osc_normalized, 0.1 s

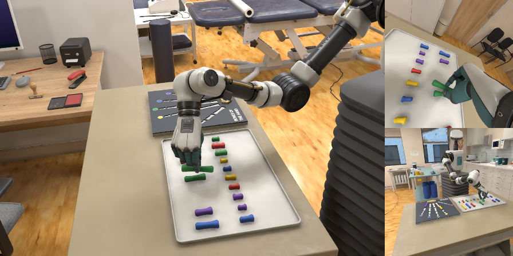R 596 -191 858, -6 5 -100, 64 77 0, 1, tips 15 35 124, 16 57 125, 7 45 63, -10 42 56, -22 41 51. Base. Camera 957 502 1458, -39 -76 -52, -87 48 -6

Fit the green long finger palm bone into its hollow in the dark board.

[-0.064, -0.097, 0.004, 0.002, -0.001, -0.180, 1.00, 0.000, 0.000, 0.000, 0.000, 0.000, 0.000, 0.000, 0.000, 0.000, 0.000, 0.000, 0.000, 0.000, 0.000, 0.000, 0.000, 0.000, 0.000]
